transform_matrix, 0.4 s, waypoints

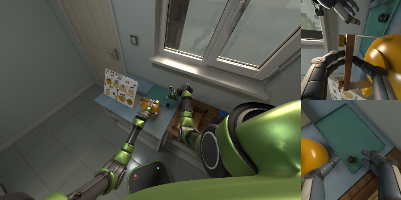R 629 -387 143, 51 -2 -86, 11 -99 8, 50, tips 0 -34 146, 12 33 147, -12 33 147. L 599 -208 171, 76 -63 -15, -11 9 -99, 11, tips 0 9 141, 12 -19 146, -12 -19 146. Base. Head -18 52. Camera 103 -24 901, 58 -19 -79, -31 -95 0
right matrix: 0.852 0.110 0.512 0.629 0.138 -0.990 -0.016 -0.387 0.505 0.084 -0.859 0.143; gripper: 0.050; thumb: 0.000 -0.034 0.146; index: 0.012 0.033 0.147; middle: -0.012 0.033 0.147
left matrix: -0.634 -0.114 0.765 0.599 -0.773 0.093 -0.627 -0.208 0.001 -0.989 -0.147 0.171; gripper: 0.011; thumb: 0.000 0.009 0.141; index: 0.012 -0.019 0.146; middle: -0.012 -0.019 0.146
base: 0.000 0.000 0.000
head: -0.317 0.916

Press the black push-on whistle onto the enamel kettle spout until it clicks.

right matrix: 0.878 0.015 0.479 0.608 0.014 -1.000 0.007 -0.393 0.479 0.000 -0.878 0.090; gripper: 0.051
left matrix: -0.635 -0.127 0.762 0.599 -0.773 0.103 -0.626 -0.208 0.001 -0.987 -0.163 0.166; gripper: 0.000; thumb: 0.000 -0.009 0.130; index: 0.012 0.001 0.138; middle: -0.012 0.002 0.137
